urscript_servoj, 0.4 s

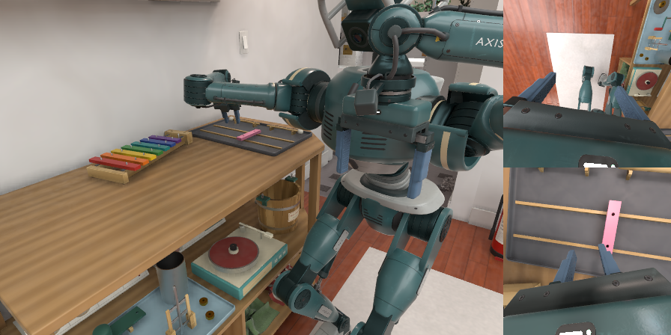R joints 98 36 86 106 81 64 7, -13 -672 93, -35 -21 -91, -52 85 1, 42. L joints 135 50 -105 112 124 -98 61, 364 202 250, 0 0 -100, 0 -100 0, 110. Torso joints 263. Base. Camera 802 433 476, -58 -71 -41, -76 65 -4
servoj([1.7155, 0.6364, 1.4972, 1.8434, 1.4057, 1.1088, 0.1223]) # right
rq_move(158) # right
servoj([2.3561, 0.8670, -1.8381, 1.9581, 2.1592, -1.7066, 1.0639]) # left
rq_move(0) # left
set_torso([0.263])
set_base([0.000, 0.000, 0.0000])

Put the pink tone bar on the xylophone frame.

servoj([1.6776, 0.7458, 1.5101, 1.8393, 1.3509, 1.1370, 0.3326]) # right
servoj([2.3558, 0.8662, -1.8382, 1.9574, 2.1590, -1.7067, 1.0639]) # left
